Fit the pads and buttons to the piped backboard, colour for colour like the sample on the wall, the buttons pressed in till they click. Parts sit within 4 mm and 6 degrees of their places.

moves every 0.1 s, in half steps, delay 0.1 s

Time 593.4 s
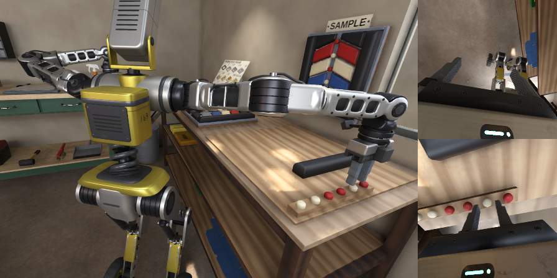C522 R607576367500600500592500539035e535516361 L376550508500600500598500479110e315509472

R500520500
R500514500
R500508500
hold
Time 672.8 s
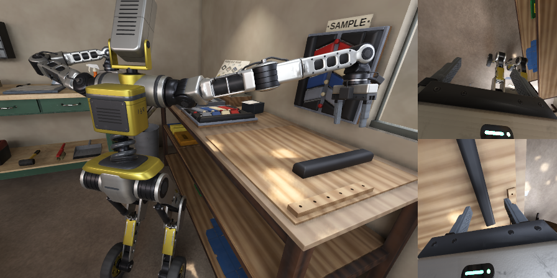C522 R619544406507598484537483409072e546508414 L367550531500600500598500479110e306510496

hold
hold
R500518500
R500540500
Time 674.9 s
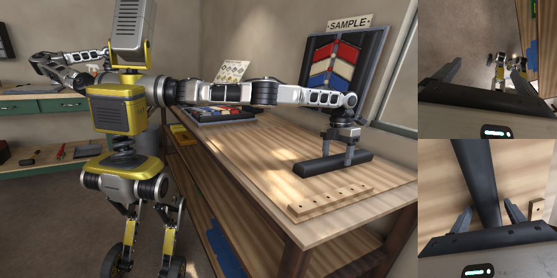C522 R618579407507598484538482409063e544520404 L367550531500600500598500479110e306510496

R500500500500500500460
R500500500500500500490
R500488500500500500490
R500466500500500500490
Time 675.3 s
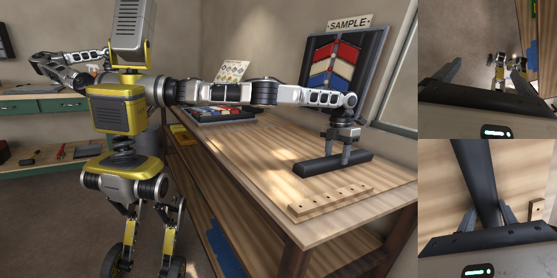C522 R618579407507598484538482409050e544520404 L367550531500600500598500479110e306510496

R500440500
R500416502
R493414520500502500500
R479426551500506500500e494482500
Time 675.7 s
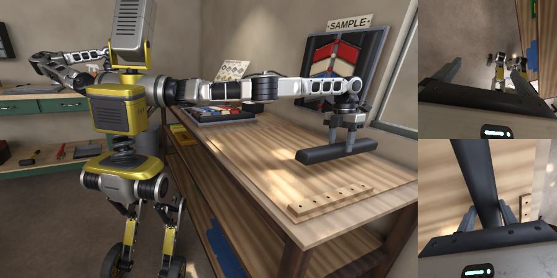C522 R618563409507598484537483409050e543515405 L367550531500600500598500479110e306510496

R469446578500510500500e496486500
R464466594500512500500e498490504
R462484600500512500500e505496510
R462492602500510500500e509500517
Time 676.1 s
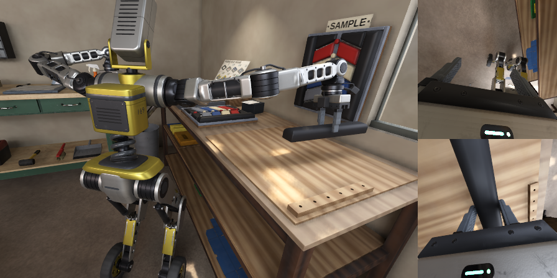C522 R610554430506598483528482406050e543513406 L367549531500600500598500479110e306510496

R462496602500510500500e511488525
R460500602500512500500e512478533
R460500602500512502500e514482539
R460500602500512502500e515484545
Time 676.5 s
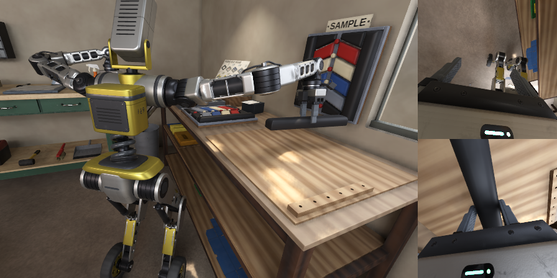C522 R601554453504598482520481404050e546510413 L367549531500600500598500479110e306510496

R462500602500512500500e515482551
R462500602500510500500e517494555
R464500594500508500500e521516555
R469500580500508500500e519520551
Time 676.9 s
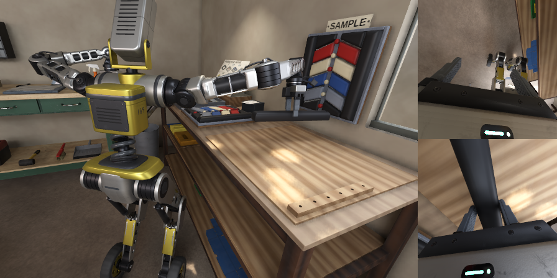C522 R594554471503598480513480403050e550509425 L367550531500600500598500479110e306510496

R474498569500508500500e511504547
R474498569500508500500e499468550
R471498578502510500500e488438563
R469496588502510500500e481436575
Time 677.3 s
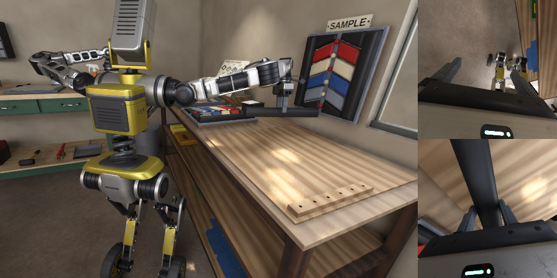C522 R588554487501598479506479402050e550503436 L367550531500600500598500479110e306510496

R466496596500510500500
R464498600500510500500
R462498604502510498500
R462496604502510498500
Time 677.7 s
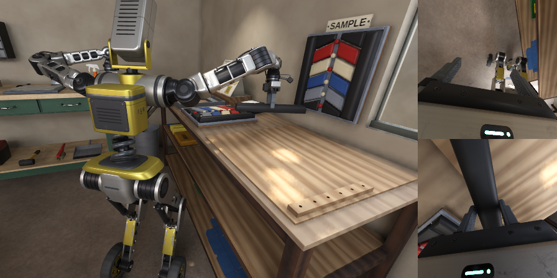C522 R580554508500598479498479402050e545496456 L367550531500600500598500479110e306510496

R462496604500512500500
R462496602500512500500e466514600
R464498592500508500500e465524588
R471498576502506500500
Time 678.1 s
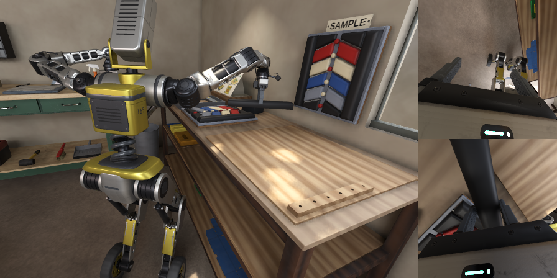C522 R572554529497598478491478403050e538498478 L367550531500600500598500479110e306510496

R479498555502506498500
R488498533500504498500
R495498516500502500500
hold
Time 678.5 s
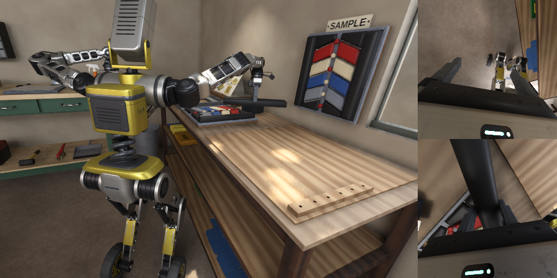C522 R569554538497598479487478403050e533502487 L367550531500600500598500479110e306510496

hold
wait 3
R500498498
hold
hold
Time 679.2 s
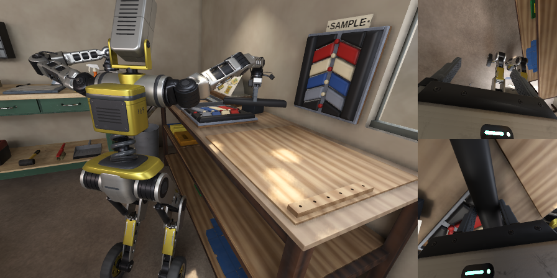C522 R569554537497598479487479403050e533502487 L367550531500600500598500479110e306510496

hold
B500500504
B500500515
B500500530
R498498502 L498500500 B500500544
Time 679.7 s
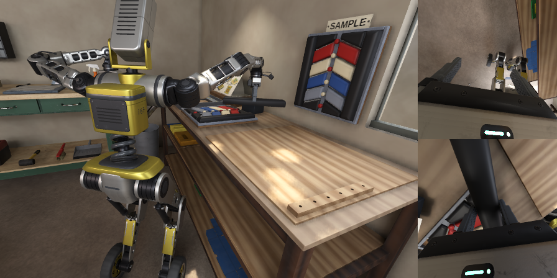C522 R564554544498598479492479403050e531502492 L363549529500600500599500483110e303510490

B500500555
R498500502 L498500498 B500500564
R498500502 B500500570
R498498502 B500500573
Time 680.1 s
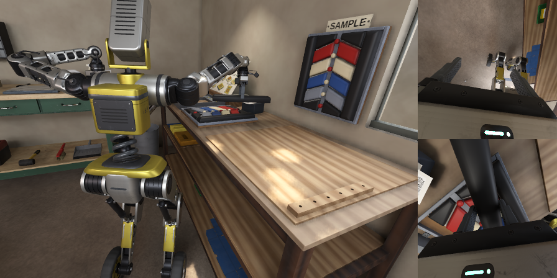C522 R543554569502598479510479403050e520502511 L348550516500600500600500502110e296510467

B500500571
B500500567
L500500500 B500500560
B500500550
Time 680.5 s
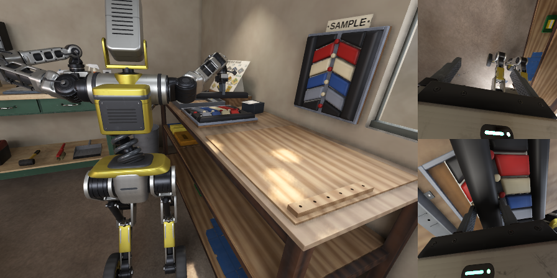C522 R514554590506598480529479407050e503502530 L334550499500600500598500522110e294510441

R502500498 B500500537
B500500523
L502500502
R504498500
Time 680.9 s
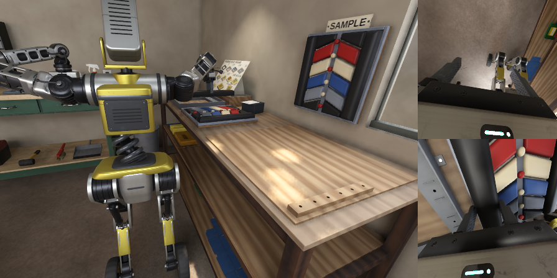C522 R502554597508598480537479409050e497502536 L330550492500600500596500530110e294510431

hold
hold
hold
R498516500
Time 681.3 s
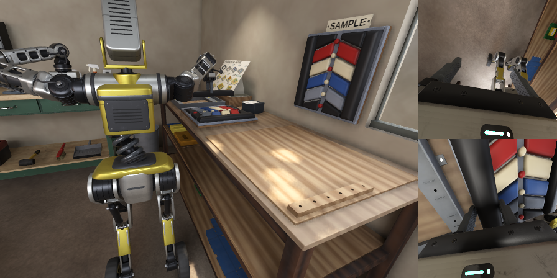C522 R503554597508598480536479409050e497502535 L330550492500600500596500529110e294510431

R494536498
R494554498500498500500
R492558500
R496550500
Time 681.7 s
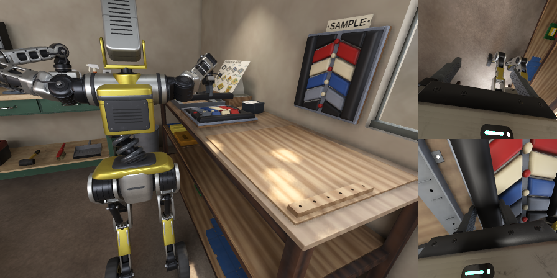C522 R502563596508598480537479410050e499504535 L330550492500600500596500529110e294510431

R498534500
R500518500
R500508500
hold
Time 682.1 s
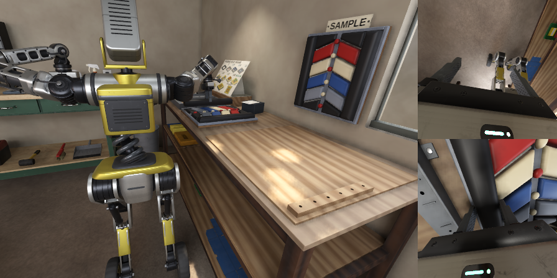C522 R502570596508598480537479410050e500506536 L330550492500600500596500529110e294510431

hold
hold
R498514498
R498528498500498500500
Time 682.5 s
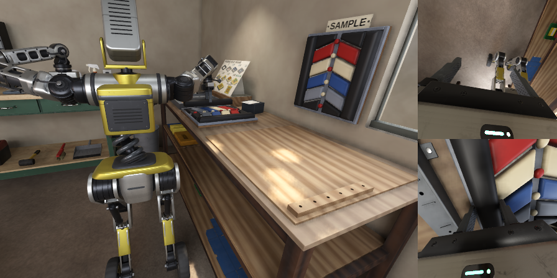C522 R502572596508598480537479410050e500506536 L330550492500600500596500529110e294510431

R500532500
R500524502
R500516500
R500512500
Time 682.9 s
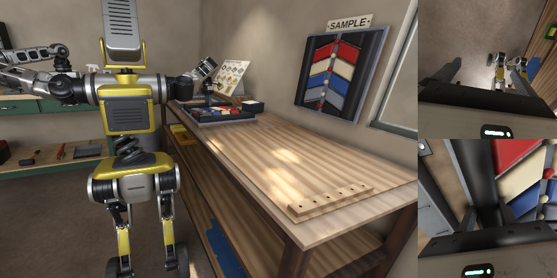C522 R502577596508598480538479410050e500508536 L330550492500600500596500529110e294510431

R500506500
R500502500
hold
hold
R500500500498500500514
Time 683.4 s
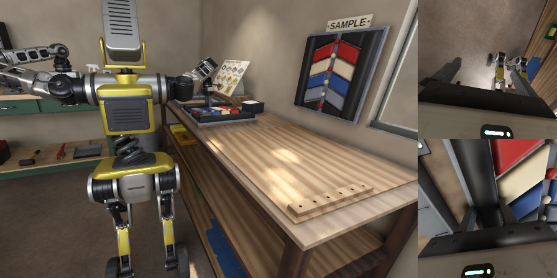C522 R502577596508598480538479410050e500508536 L330550492500600500596500529110e294510431

hold
R498500502
R500494500
R500476500
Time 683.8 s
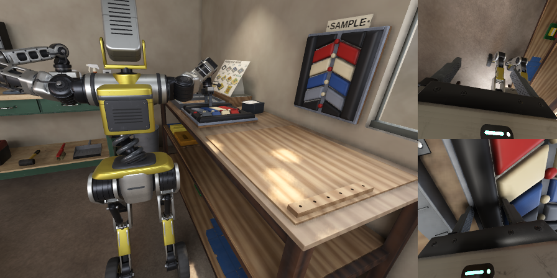C522 R502577596508598480538478410064e499508537 L330550492500600500596500529110e294510431

R496458496
R477448479
R456452459
R441460446e528448462
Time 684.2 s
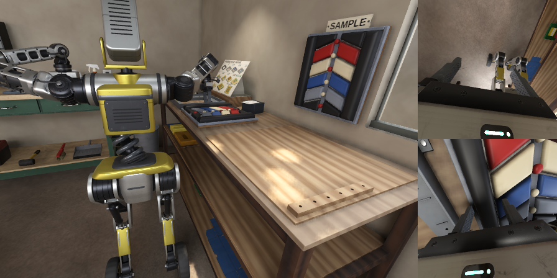C522 R497567592508598480538478410064e502500533 L330550492500600500596500529110e294510431

R433466440
R432456438
R435446440e516466469
R443446448e514476475
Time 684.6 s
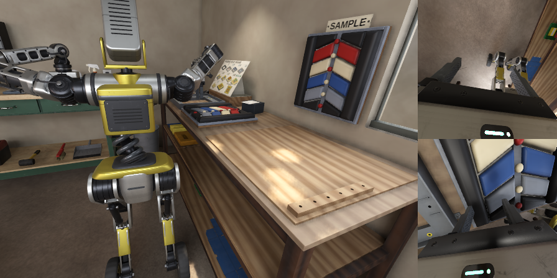C522 R481556578508598481538479410064e506490525 L330550492500600500596500529110e294510431

R454454457e505478480
R464464470e499480486
R475478480
R489490489
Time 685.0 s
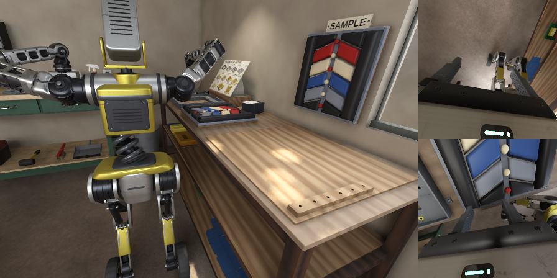C522 R475549572508598480538479410064e507486521 L330550492500600500596500529110e294510431

R498498496500500500500
R500500500
hold
hold
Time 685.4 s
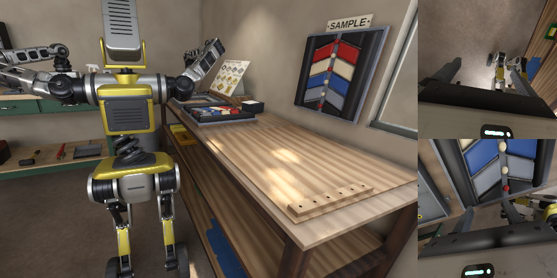C522 R474549571508598480538479410064e507486521 L330550492500600500596500529110e294510431

hold
hold
hold
hold
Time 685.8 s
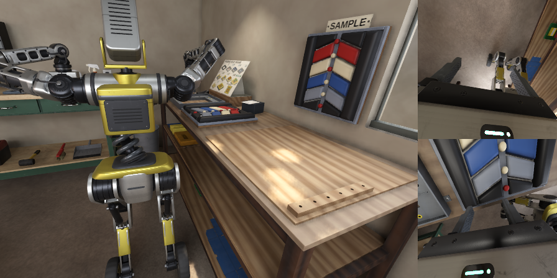C522 R474549571508598480538479410064e507486521 L330550492500600500596500529110e294510431

hold
hold
hold
hold
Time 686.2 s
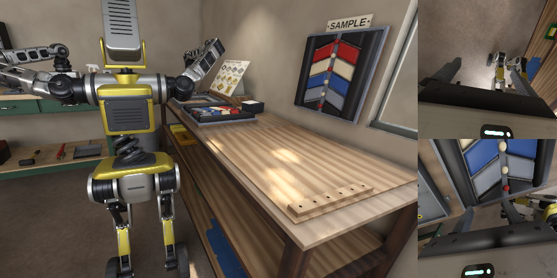C522 R474549571508598480538478410064e507486521 L330550492500600500596500529110e294510431

done
